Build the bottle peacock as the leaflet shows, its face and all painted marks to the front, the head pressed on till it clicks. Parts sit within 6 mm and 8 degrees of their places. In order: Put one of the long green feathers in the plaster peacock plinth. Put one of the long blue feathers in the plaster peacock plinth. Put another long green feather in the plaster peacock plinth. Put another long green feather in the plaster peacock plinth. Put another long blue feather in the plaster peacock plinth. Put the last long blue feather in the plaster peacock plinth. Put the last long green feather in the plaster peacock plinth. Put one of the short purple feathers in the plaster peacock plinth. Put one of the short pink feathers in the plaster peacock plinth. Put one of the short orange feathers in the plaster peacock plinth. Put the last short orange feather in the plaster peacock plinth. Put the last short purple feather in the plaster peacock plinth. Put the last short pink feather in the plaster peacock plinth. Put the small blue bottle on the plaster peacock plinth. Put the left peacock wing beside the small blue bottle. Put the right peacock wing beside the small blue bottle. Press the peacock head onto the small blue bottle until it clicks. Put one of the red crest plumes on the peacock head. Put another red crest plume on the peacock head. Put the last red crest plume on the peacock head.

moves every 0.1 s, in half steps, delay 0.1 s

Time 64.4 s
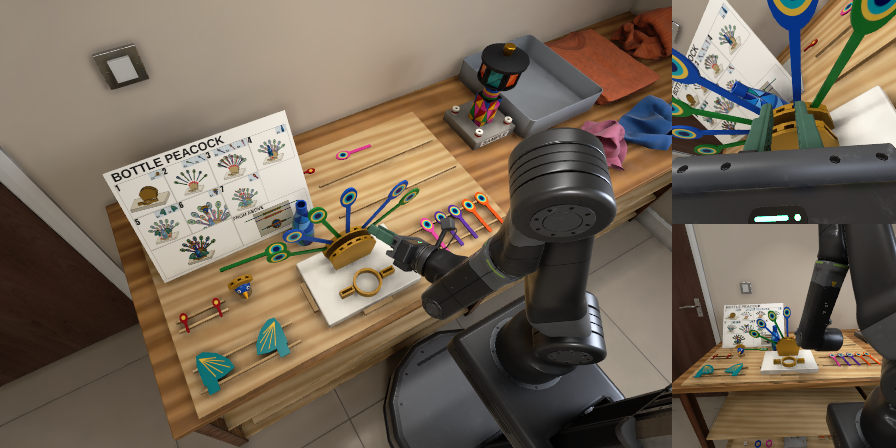C558 R521699369430528566561572534023e561592318

R453408444454482541500
R431408455449484538500
R418414463446486532509
R405424472443488523500
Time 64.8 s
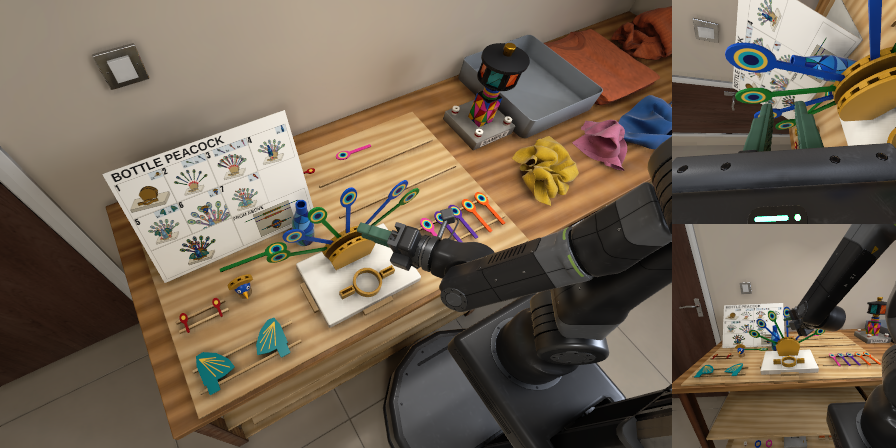C558 R510679357416526547534594509023e594581311

R400438483443488512500
R405458493449492501500
R413474500455494495500
R412486501453496490500
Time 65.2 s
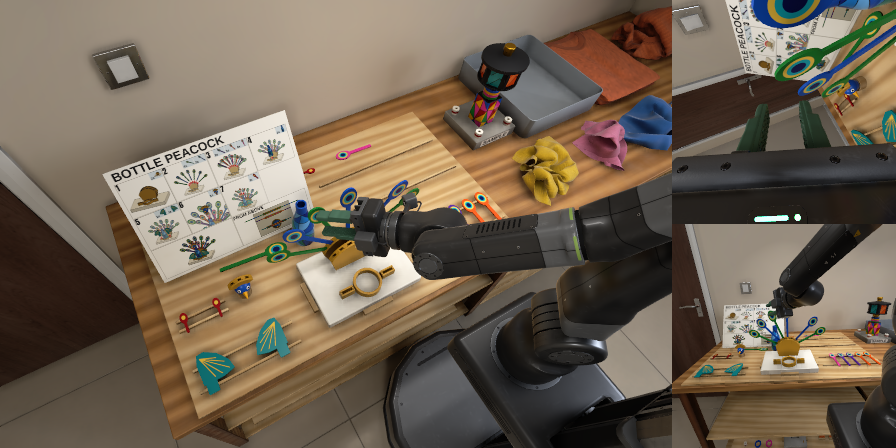C558 R491668353411534531528593476032e602580310

R404500508450500479500
R397516516449504469500
R400534520451510461500
R408550524455514457500
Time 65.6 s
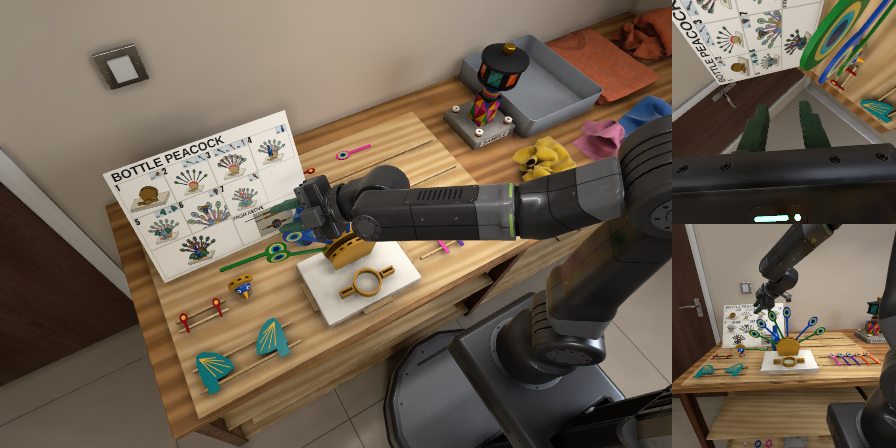C558 R467669356421560512543568441032e587582314

R418564528460518453500
R427576528464520450500
R437588527469522448500
R448596524475524450500
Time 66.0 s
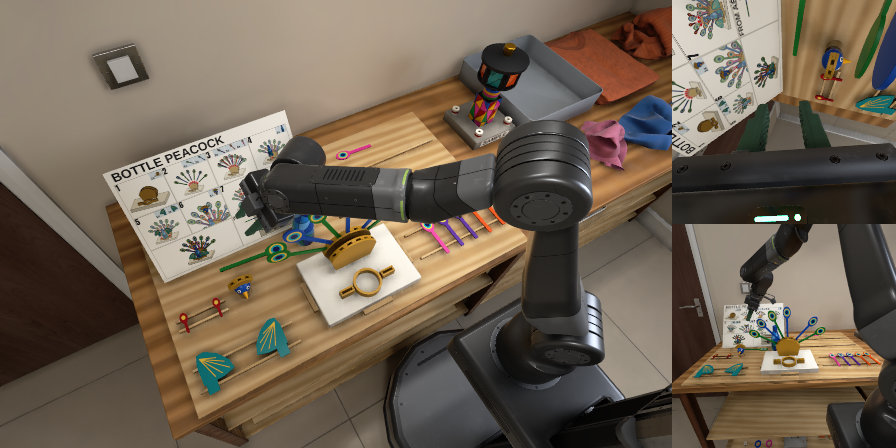C558 R449685362450586499551529419032e558594323

R460600519484522455500
R473594512489518462500
R485574506493512476500
R496548500496506486500
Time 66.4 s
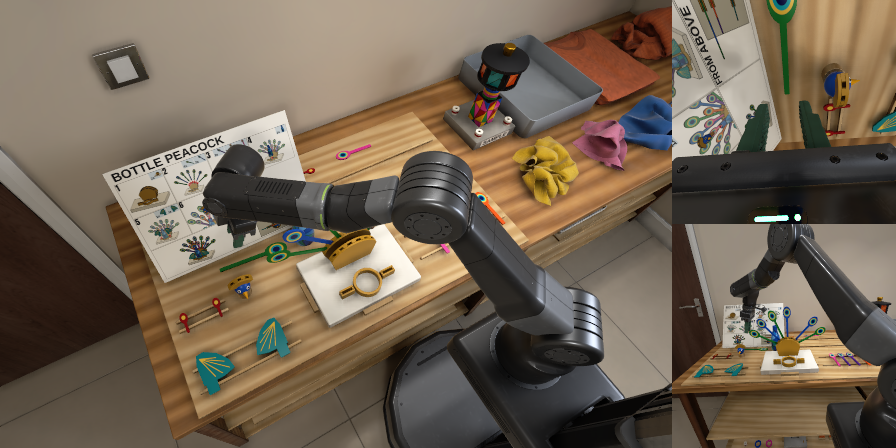C558 R440707366480598494542503409032e532615330

R499518497498502495500
R501502498
hold
hold
hold
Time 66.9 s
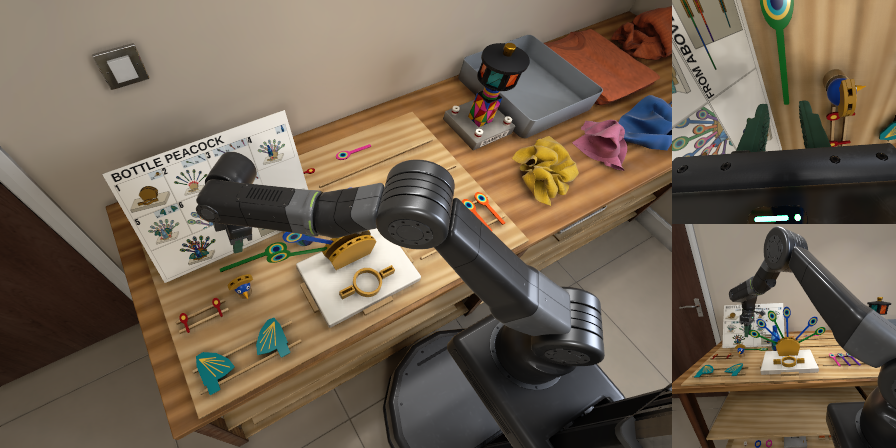C558 R440711365484598493541500409032e528621331

hold
hold
R504496497
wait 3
R498514499500500500489
R495534497
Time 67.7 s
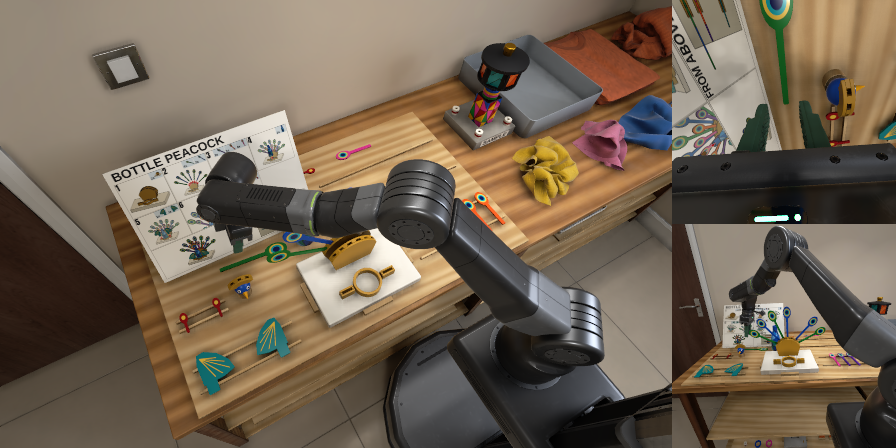C558 R440711365484598493541500409032e528620331

R494554494
R492566493
R490570494
R490564494
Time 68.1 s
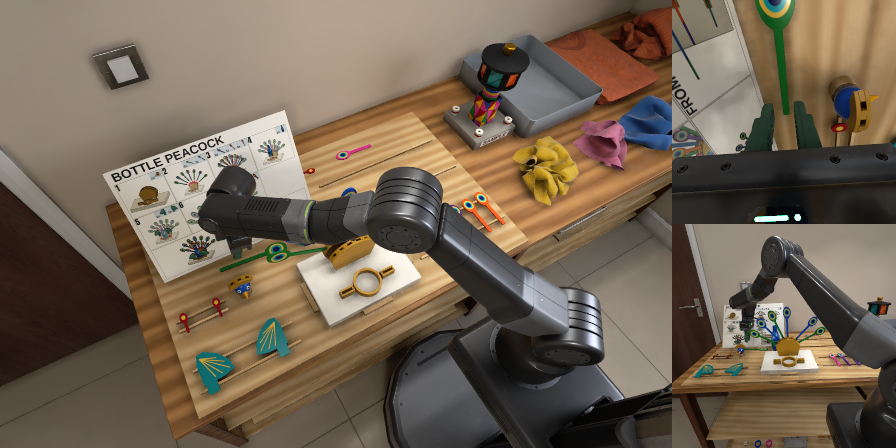C558 R438722364484599493541500409021e524626332

R494548494
R497532496
R501514498
hold
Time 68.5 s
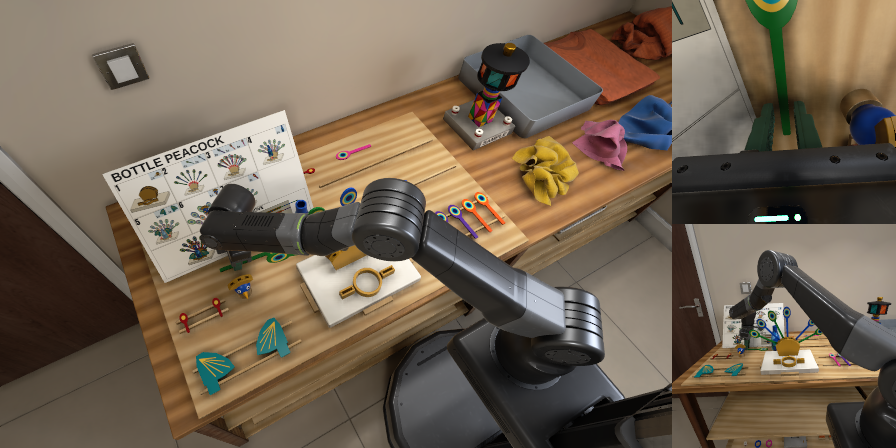C558 R436734363484599493541500409021e519632332

hold
hold
R502498501500500500479
hold
hold
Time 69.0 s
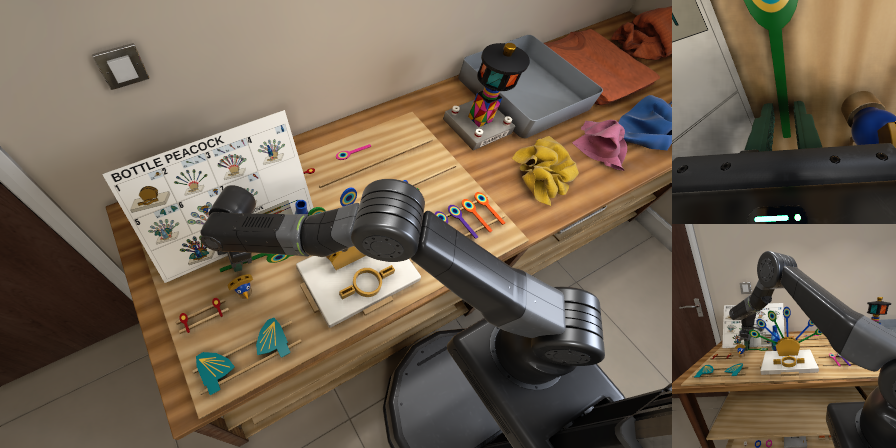C558 R436735363484598493541500409021e519633332

hold
hold
hold
R503494499
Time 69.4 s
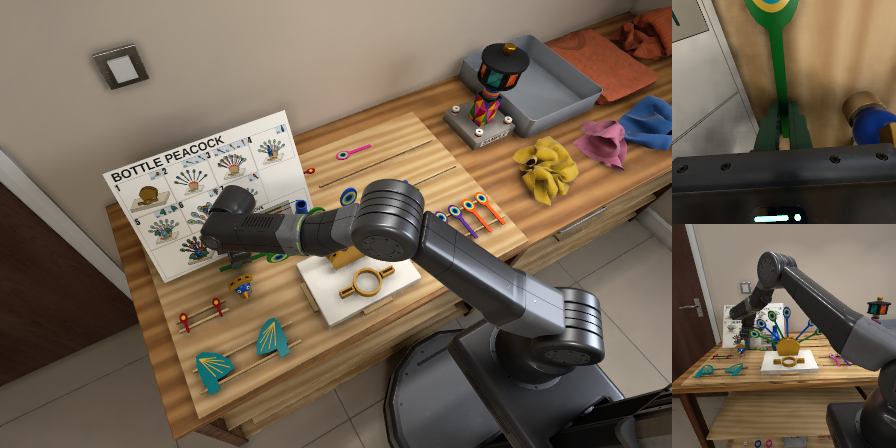C558 R436735364484599493541500409009e519633332

R501478498501498503500
R502456501502498505500
R503428506505494516500
R504406514507490529500
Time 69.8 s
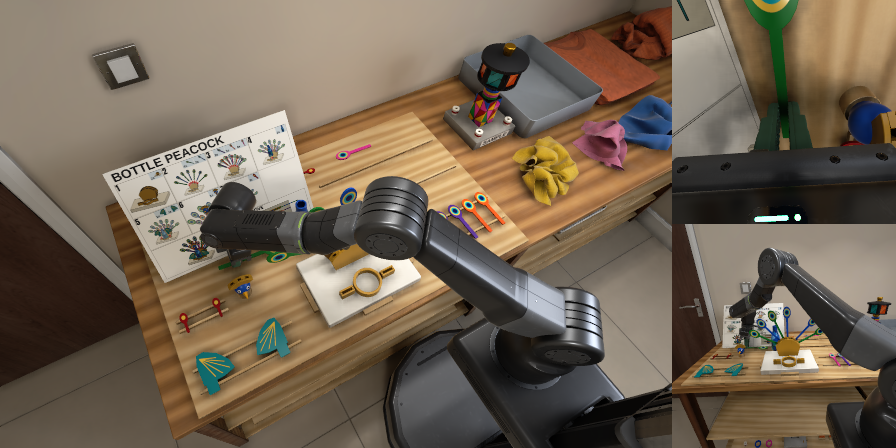C558 R436730364482598493542501409009e521630332

R511392522513486539500
R517386530519484545500
R526382535526484549500
R532384536532486550500
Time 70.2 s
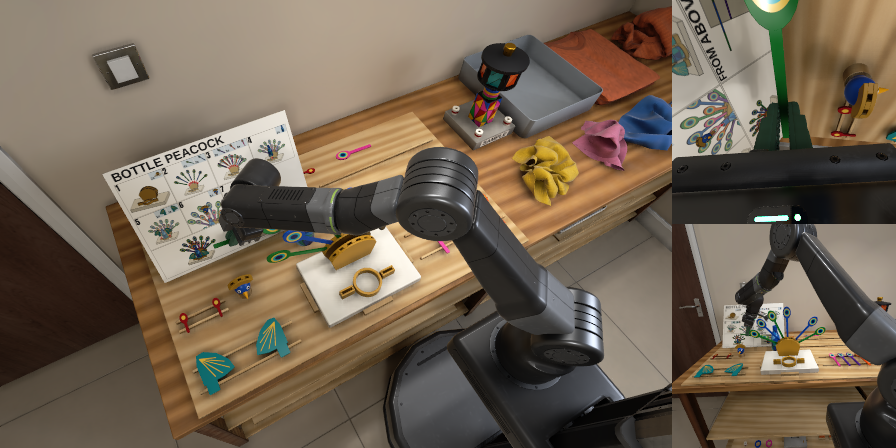C558 R438708369456590499547522415009e536611331

R540388536538488547500
R547390535542492544500
R555392533545494543500
R564394533551498540500
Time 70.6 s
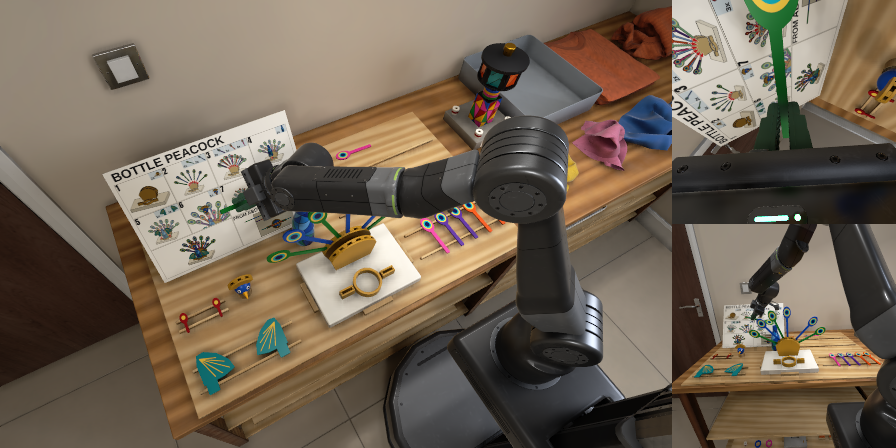C558 R446683377427566515540560431009e557595327

R573400534555504533500
R577406530558508528500
R576422524555512521500
R573438520548516513500
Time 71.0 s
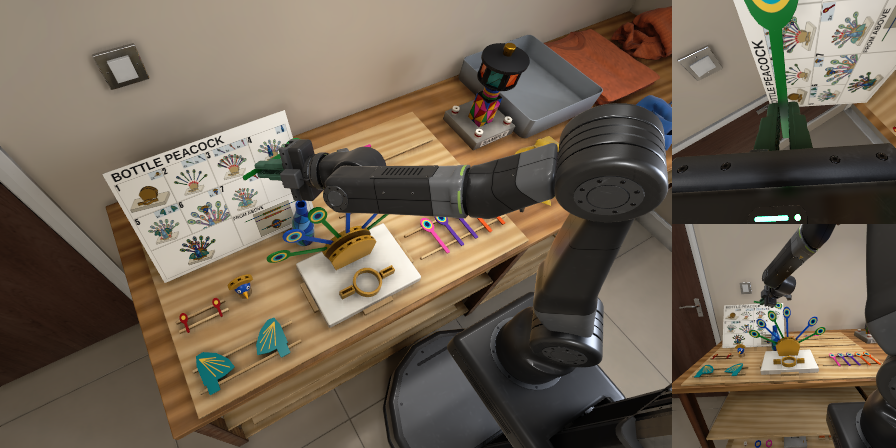C558 R459663383414538534522588457009e576586321

R577448518548518508500
R591452514554522502500
R603462509556528494500
R609480501555532487500
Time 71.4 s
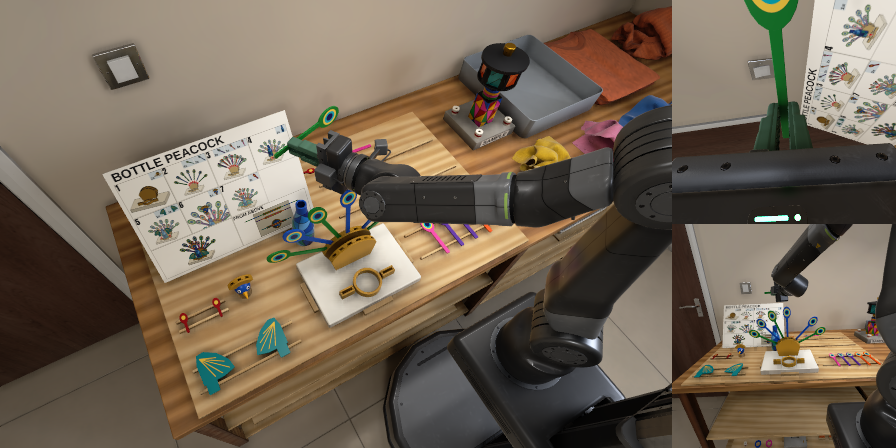C558 R479648387418509557510599498009e588582317

R609504494551532478500
R603530489545532465500
R593556481538528457500
R575580476530522450500
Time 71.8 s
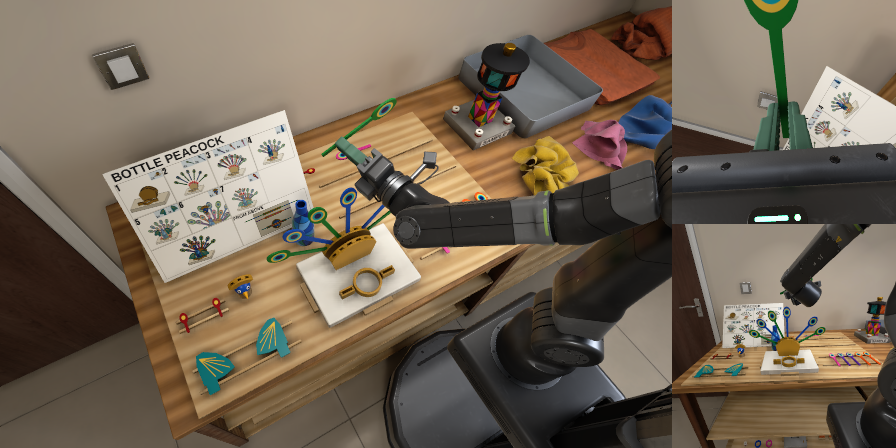C558 R503649386434496575530590532009e596581313

R557600472524518445500
R538612473518512444500
R520616472514506446500
R505614475509502450500
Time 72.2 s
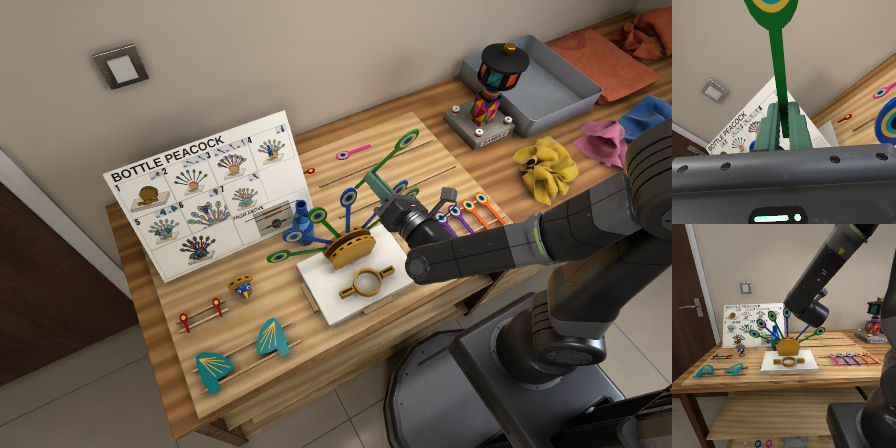C558 R516666381444502583563566541009e586583314

R493602480506500460500
R490578485502498471500
R491550491500498484500
R497522496499498493500
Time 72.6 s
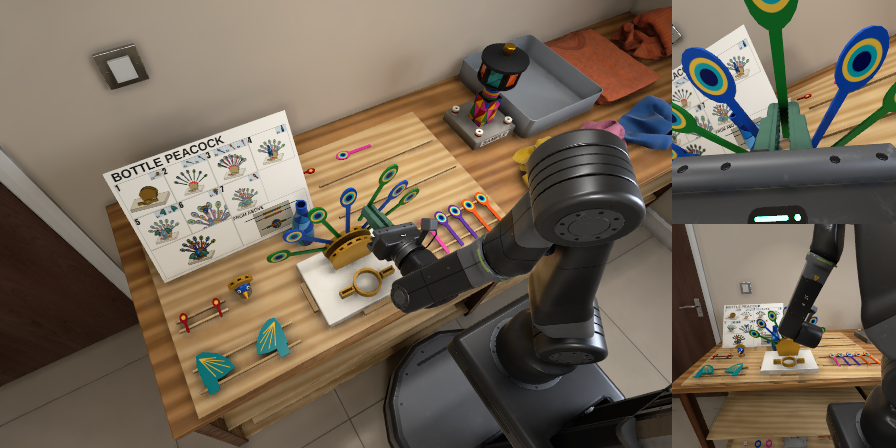C558 R516691376448515584582536544009e564590315

hold
hold
hold
hold
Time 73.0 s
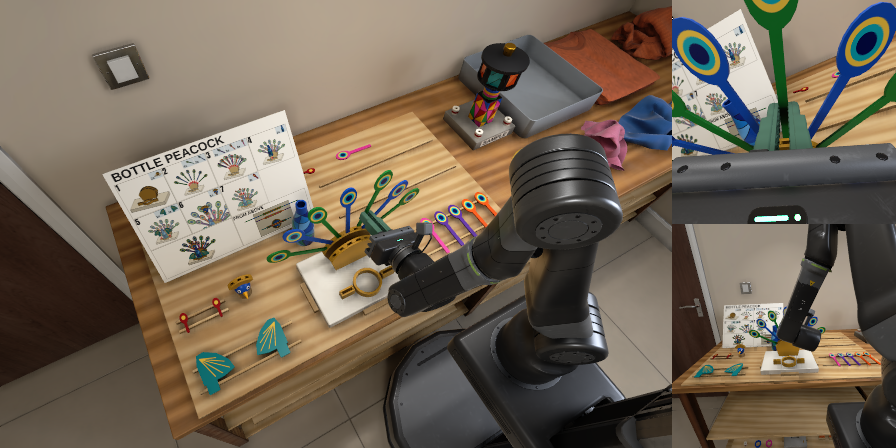C558 R516694376448517584583534545009e561592315

hold
R500500500
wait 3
R499504502
R496510500
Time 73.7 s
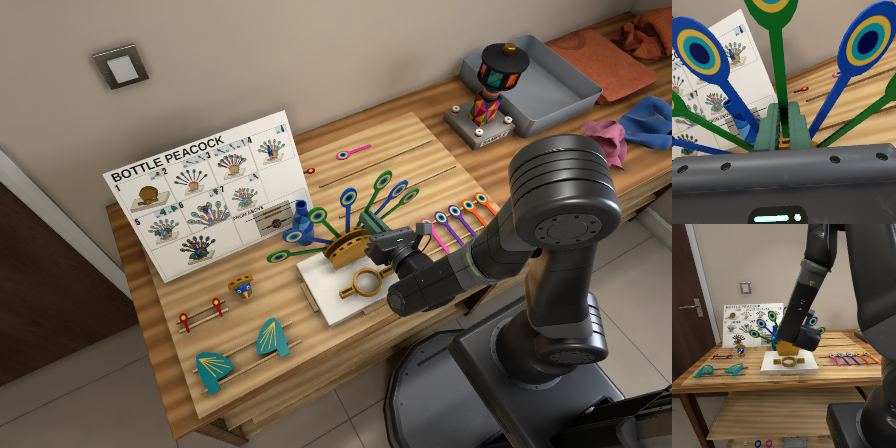C558 R515694376448517584583534545009e561592315

R495516497
R495520497
R493522496
R493522496
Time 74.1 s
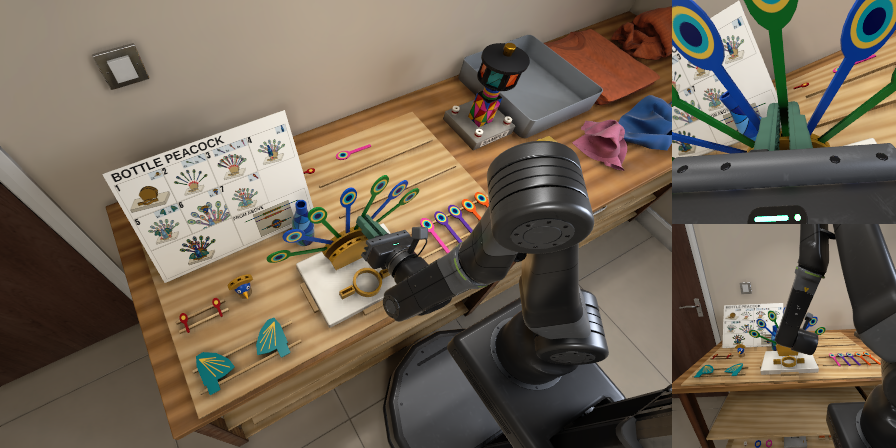C558 R514698375448517584583534545009e555595316

R497518498
R498512499
R500506500
hold
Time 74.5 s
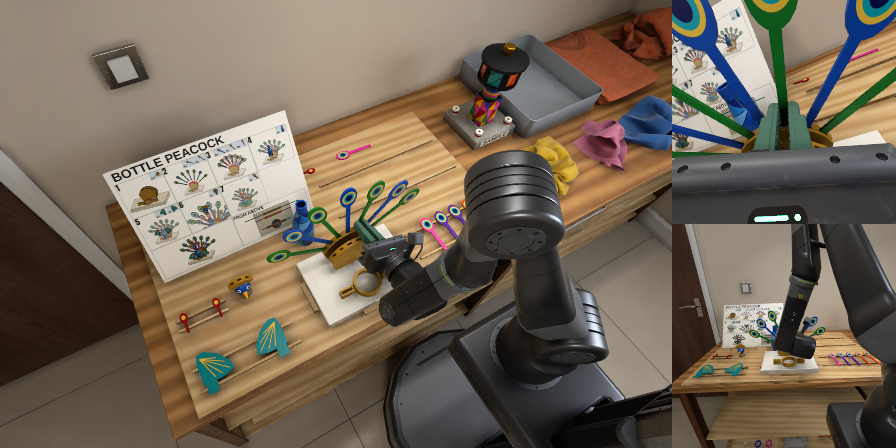C558 R513702374448516584583534545009e549598316

hold
R502500501500500500500
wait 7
R502500501500500500514
hold
hold
hold
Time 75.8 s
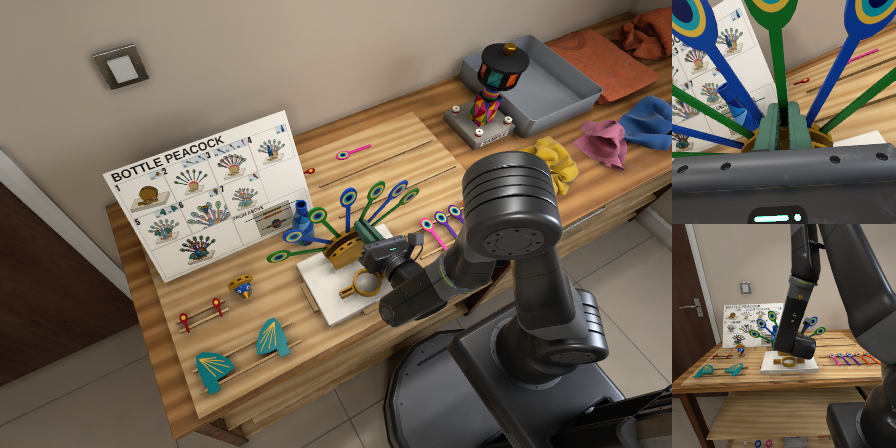C558 R513702374448516584583534545014e549599316

R504498497
R512496486497496498500
R523494476491490495500
R540494477483476486500
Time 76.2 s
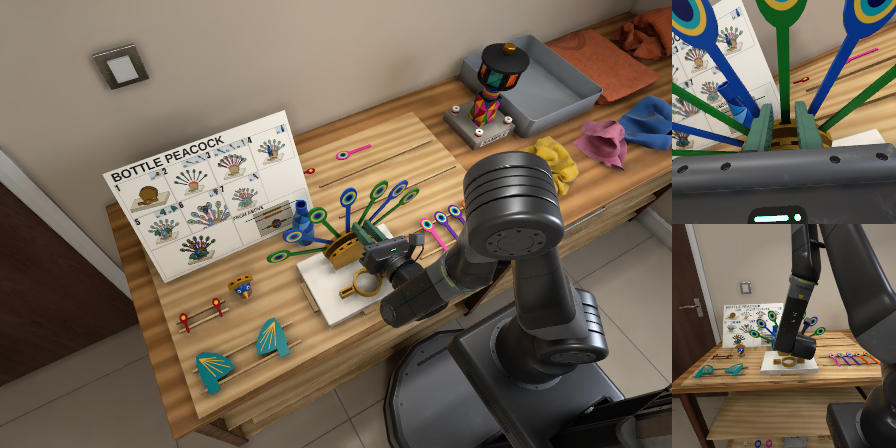C558 R514702373447517583582534546023e550598315

R558496487473466478500
R572500499469466474500
R578508507469472469509
R578516516473480467500
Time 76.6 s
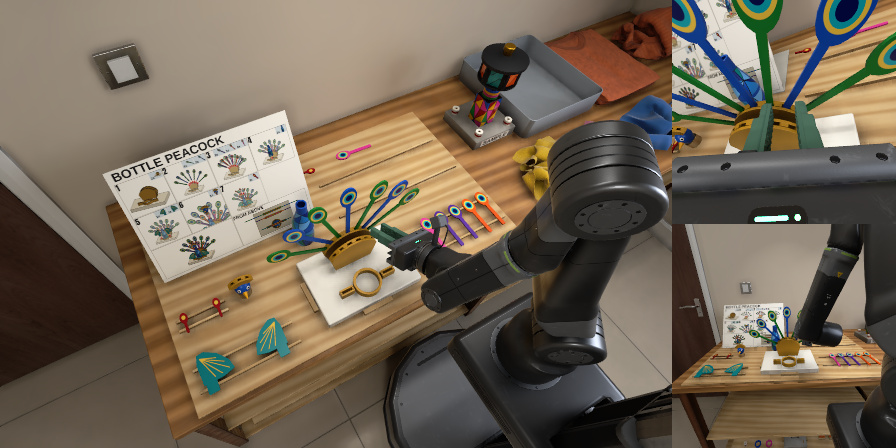C558 R525701370435539565576531557023e575586317

R577522522474486465500
R575528530473492462500
R575532535472496459500
R574536536469498457500
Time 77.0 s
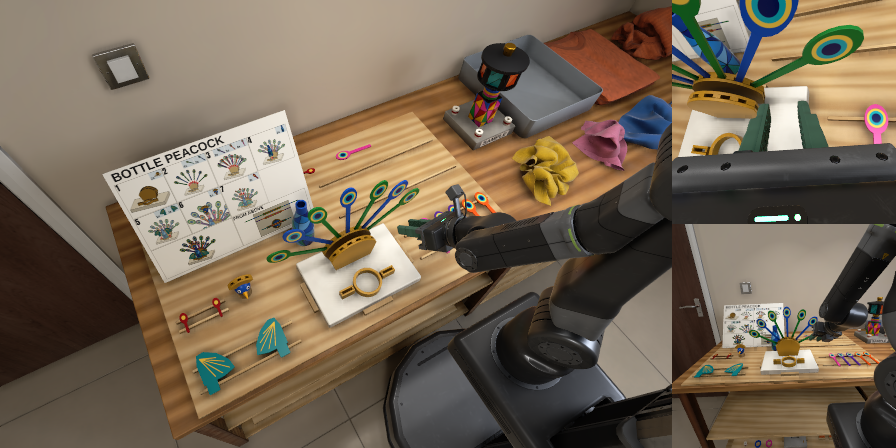C558 R542705375443568547576523560032e598581316

R573538538465500455500
R572538540462502453500
R569538536458506452500
R565534532453508453500
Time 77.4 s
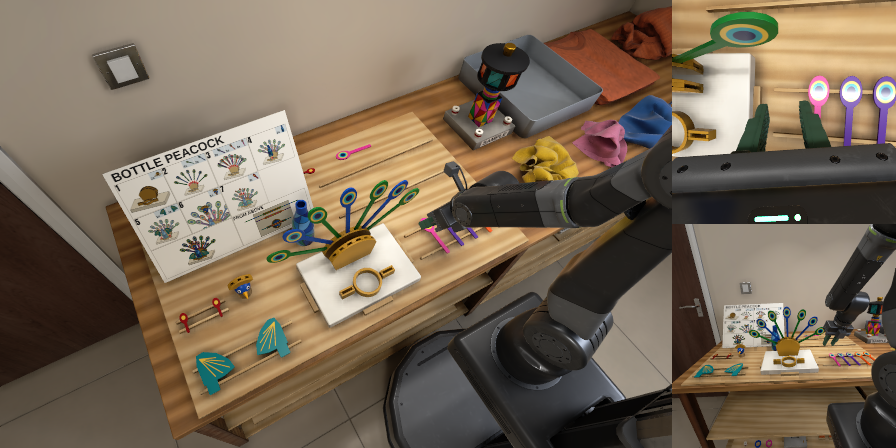C558 R558713383470592525582511557032e597582322

R561532527451508457500
R555528521449508460500
R544522511452508466500
R530516503462504474500
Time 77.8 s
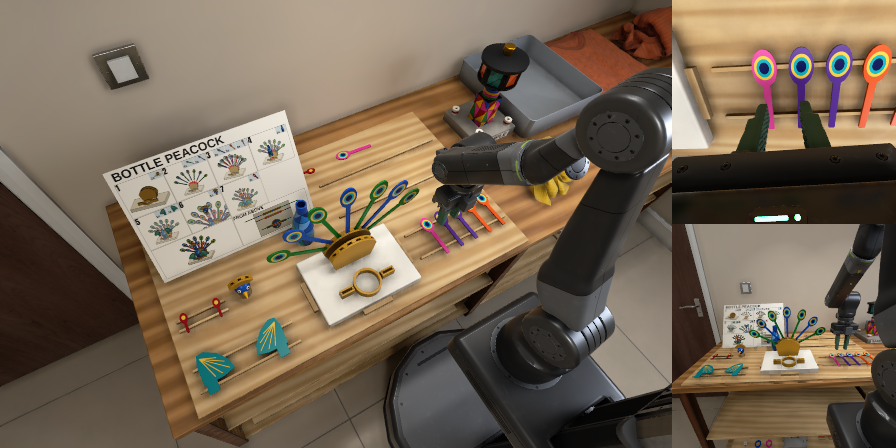C558 R572719390503599490587503549032e587587341

R517512498474500481500
R506506497487500490500
hold
hold
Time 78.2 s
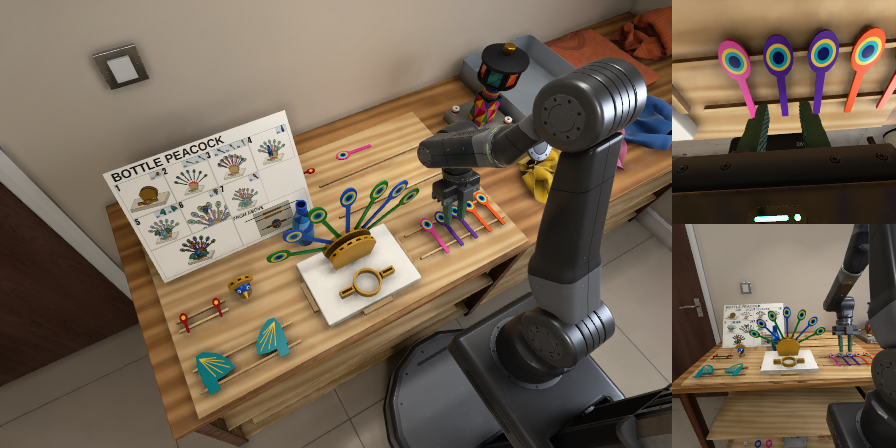C558 R577722390516594470588500547032e582593353

hold
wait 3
R499500497
hold
hold
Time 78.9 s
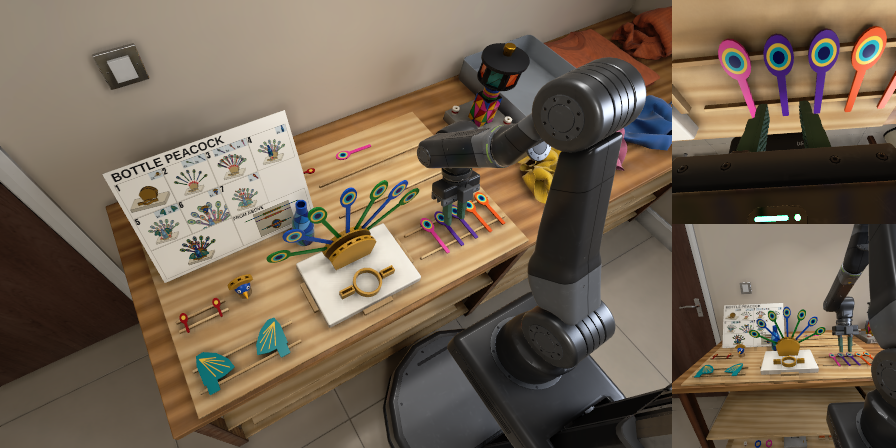C558 R577722390516594470588500547032e582594353

R502502497500500500489
R505520491
R508538486502498501500
R508542486
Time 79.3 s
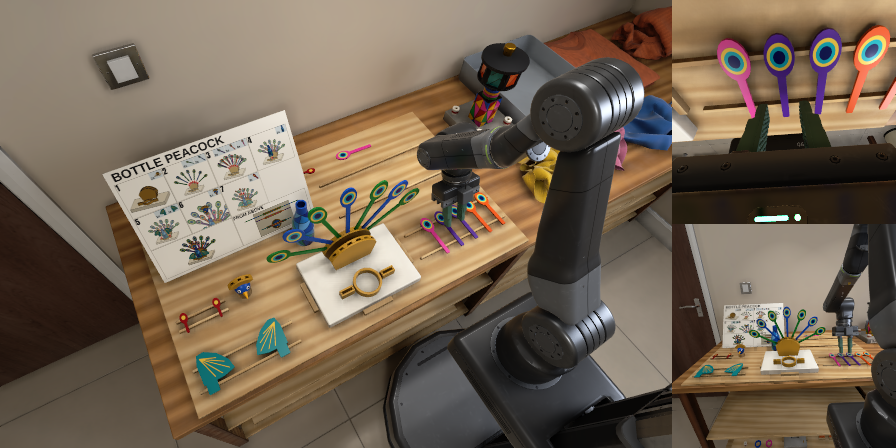C558 R577724389516594470588500547032e581594354

R508536486
R505522491
hold
hold
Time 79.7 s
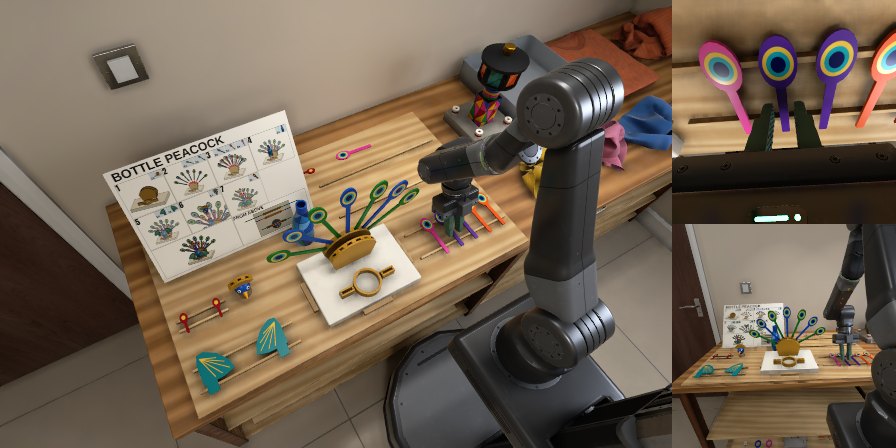C558 R579732387516594470588500548021e579597358

hold
hold
hold
R501498498500500500479
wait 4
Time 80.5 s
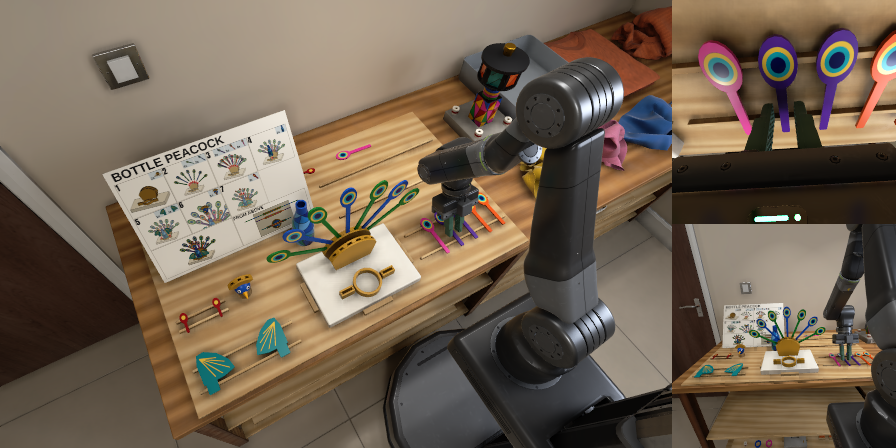C558 R579732387516594470588500548011e579597358

hold
R499490497501500498500
R498472492502498497500
R488454477507494495500
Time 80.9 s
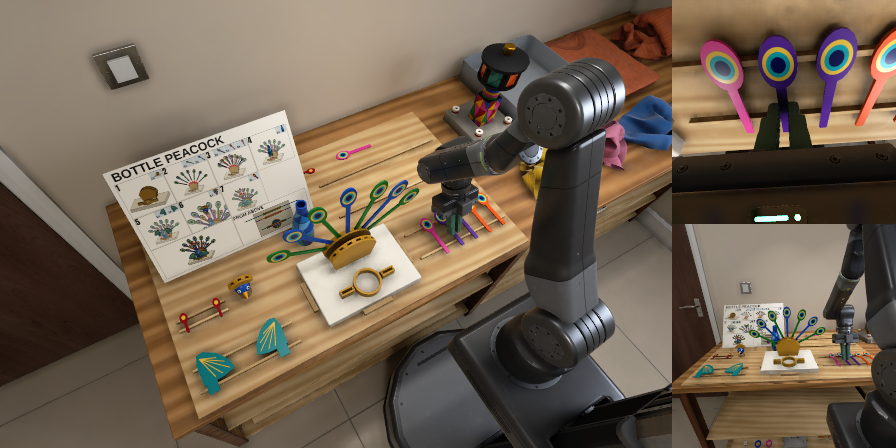C558 R578730387517594471588499548009e579597357

R473442455511488492500
R459436438515480490500
R449432431519476490500
R441434430523472492500
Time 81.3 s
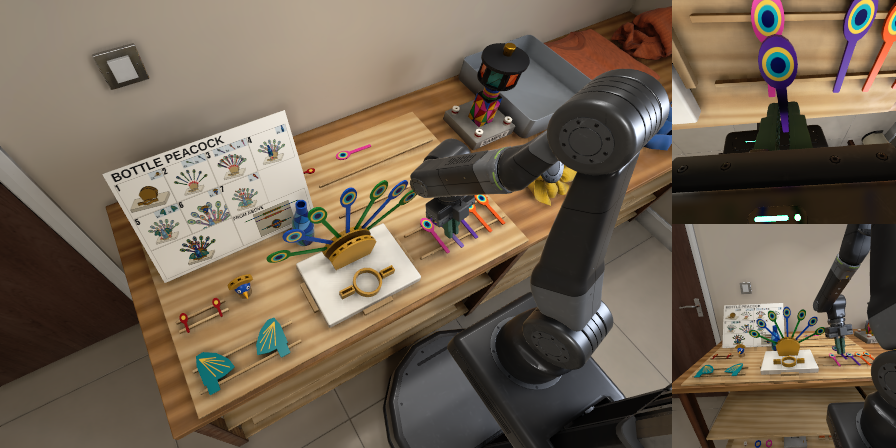C558 R571717376526595483581488558009e581589340

R435438432525470496500
R429444435529468498500
R425448437531468497500
R417454444536470497500
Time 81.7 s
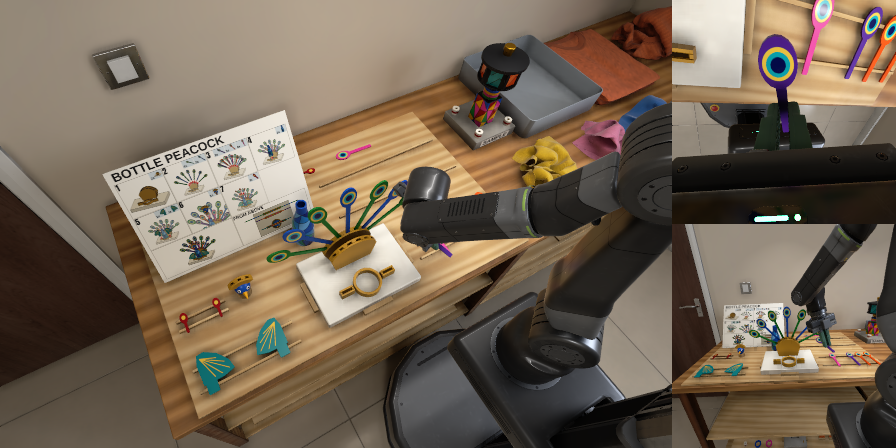C558 R556704361531595511565471570009e588583319

R407462448541470500500
R398470457546472503500
R389478465554476505500
R385488477560480508500
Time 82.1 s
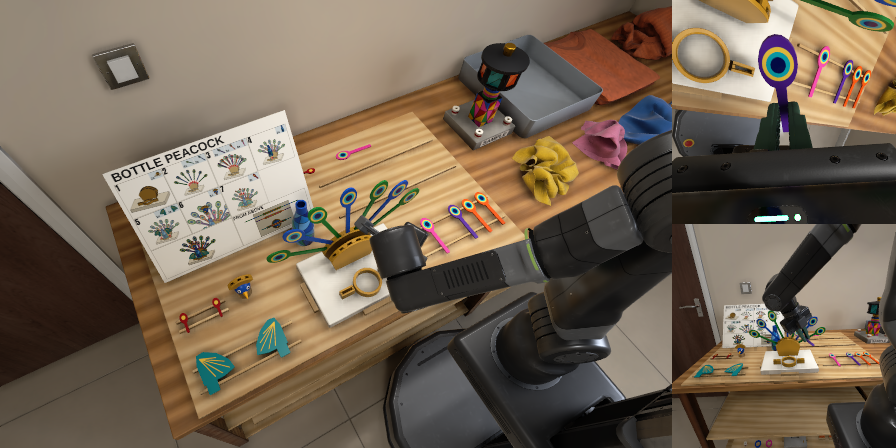C558 R535696350524584548549447569009e587582310

R385498488562480512500
R387510501562480516500
R391518510559478522500
R398524519554474526500
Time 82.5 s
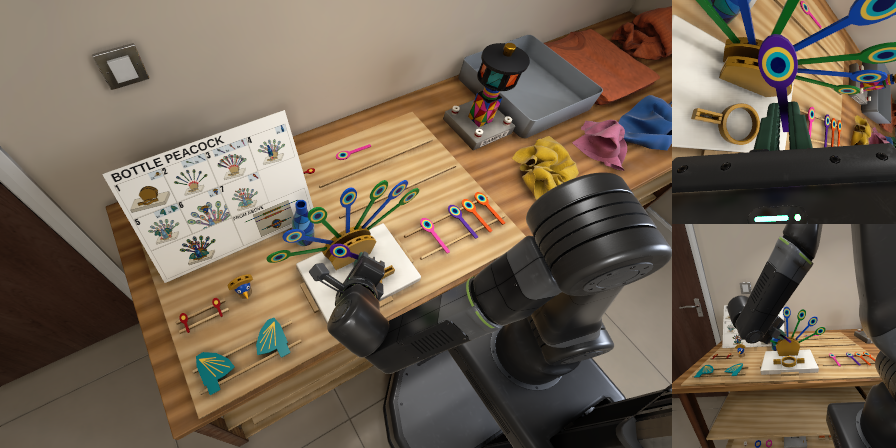C558 R510696348507554584548424545009e564590301

R409530523546472528500
R430530523533474523500
R457524520521480516500
R480516516512486511500
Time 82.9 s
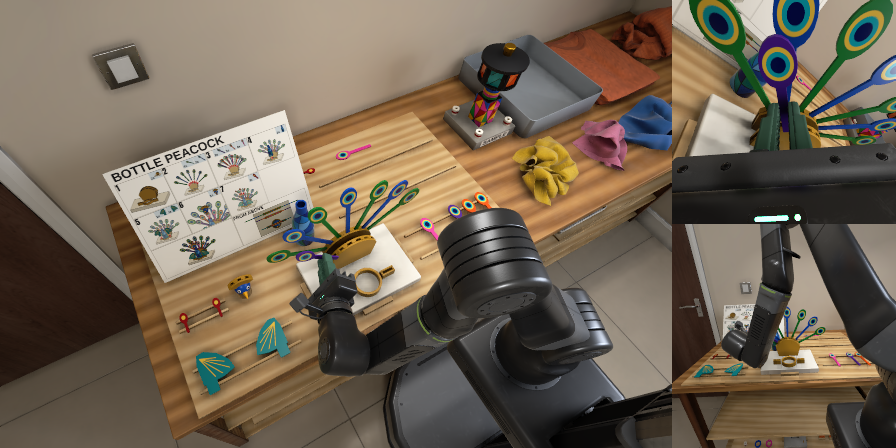C558 R492701351483526595555422531009e542604299

hold
R501502503
hold
hold
hold
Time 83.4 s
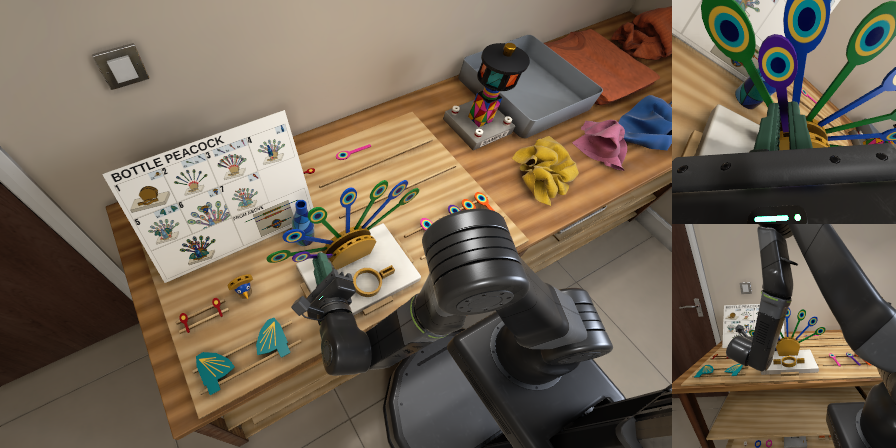C558 R490703353478522595556423531009e538607301

hold
R504498505
R503498506
hold
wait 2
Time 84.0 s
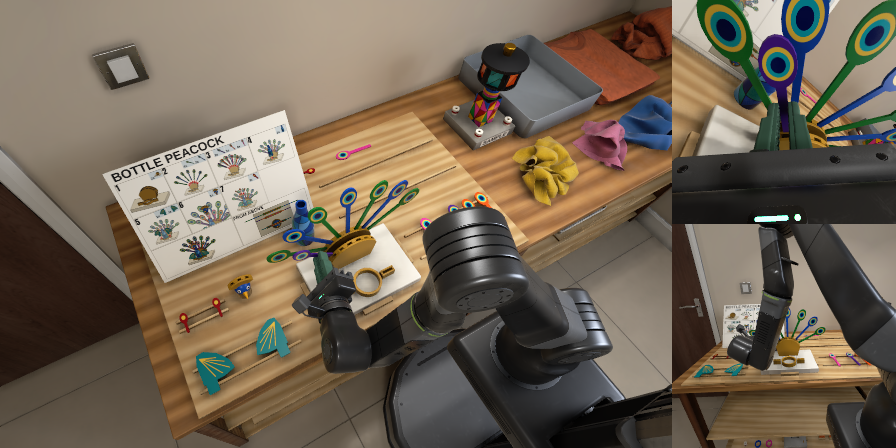C558 R490703353478522595556423531009e538607302

R504504500
R508508502
R513512505
R517514507
R517514510
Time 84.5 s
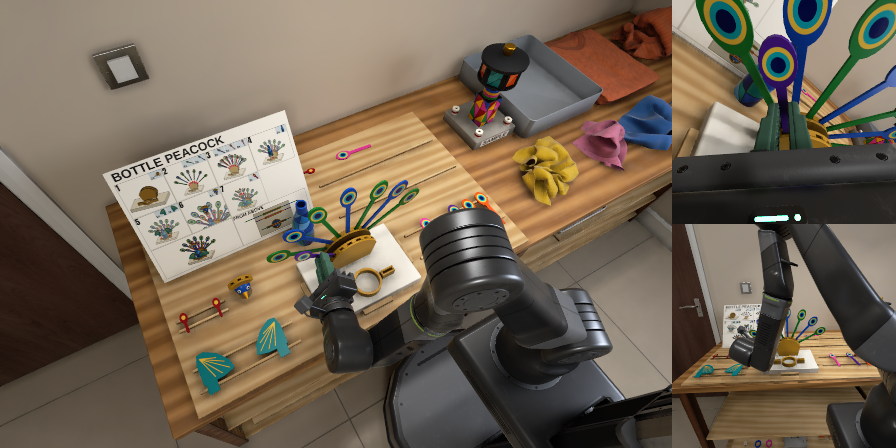C558 R491705354478522595556423531009e537608302

R517514510
R515512506
R510508506
hold
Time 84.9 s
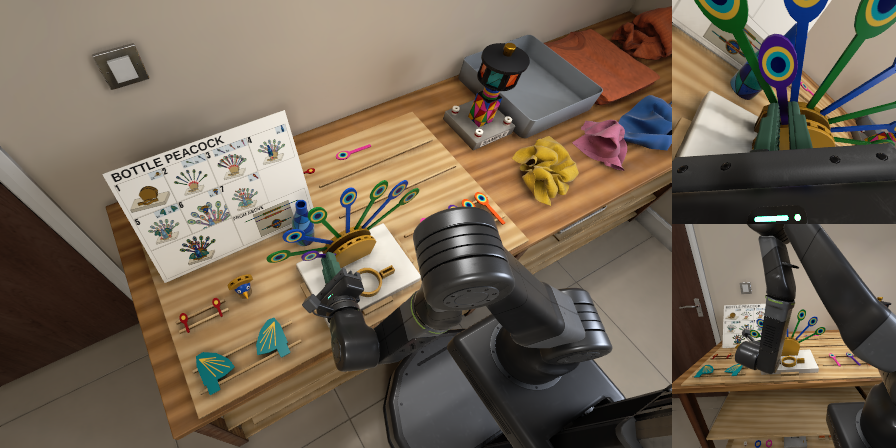C558 R495708356478522595556423531009e536609303

R503500502499502502500
hold
hold
R504500500500500500514
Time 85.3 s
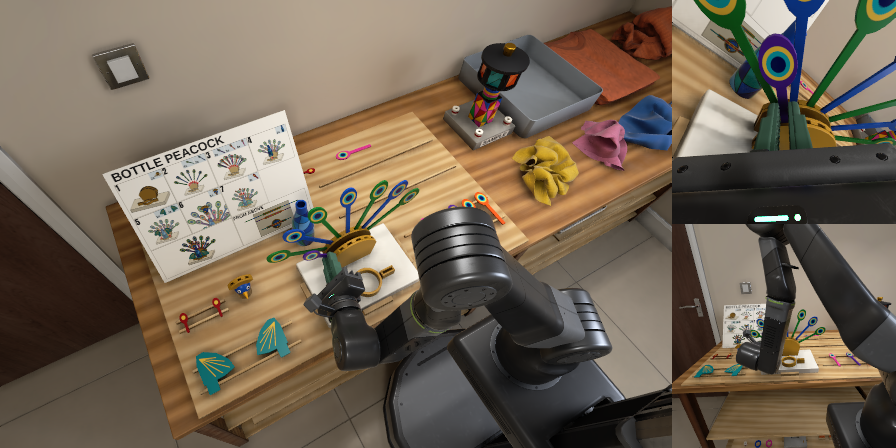C558 R495708356478522595557424531009e535609304

hold
hold
R503500502
hold
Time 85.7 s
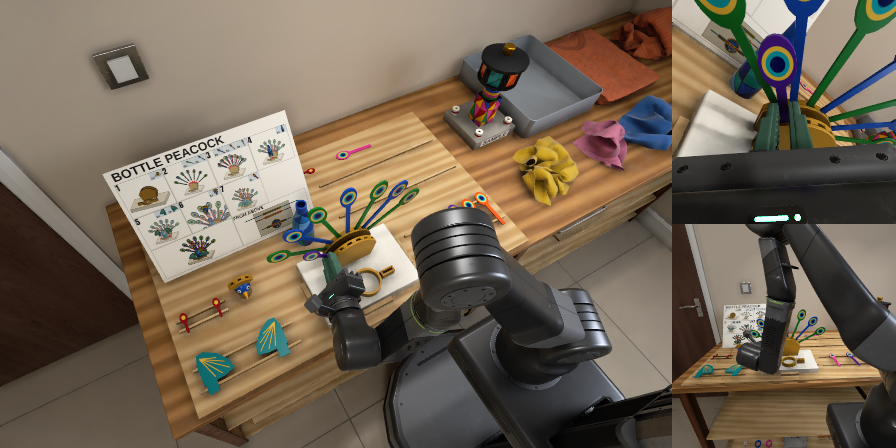C558 R495708356478521595557424530021e535609304

hold
R507496492498500499500
R517494482496502495500
R545488486489506491500
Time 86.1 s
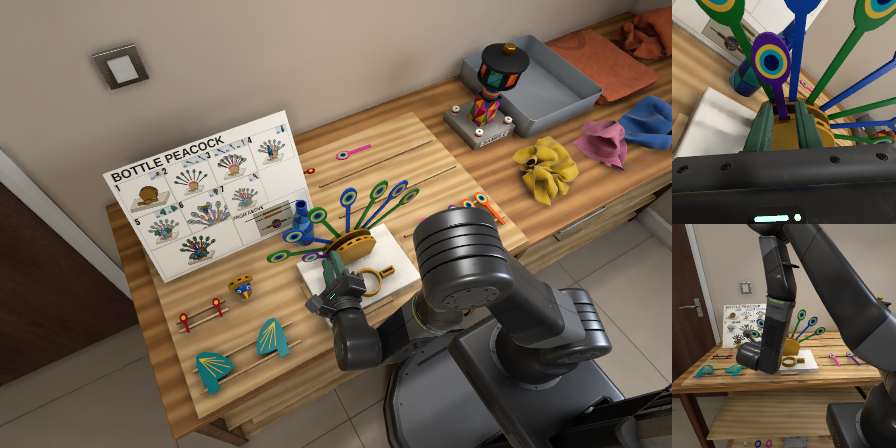C558 R496708355478522595557424531023e536609303

R579484505476512489500
R605480525466518488500
R615478532460524489500
R615480537455528495509
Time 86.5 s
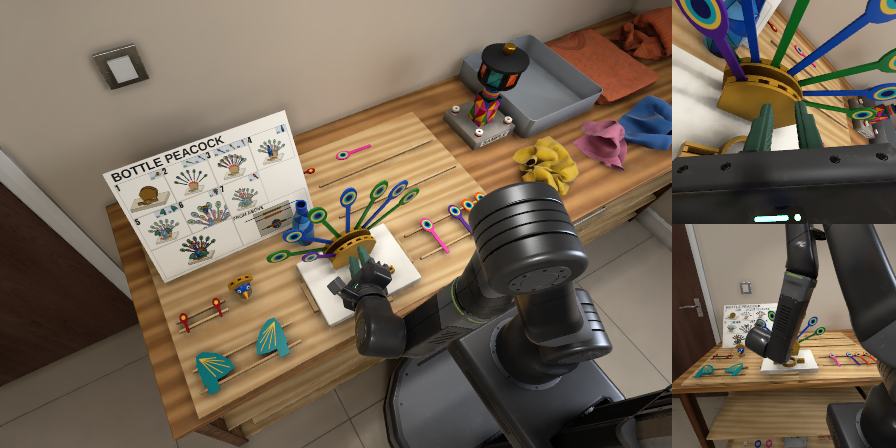C558 R511705356489539591553425539023e550598304

R614480543450530504500
R609482547448532510500
R603488549446534515500
R594496550446532518500
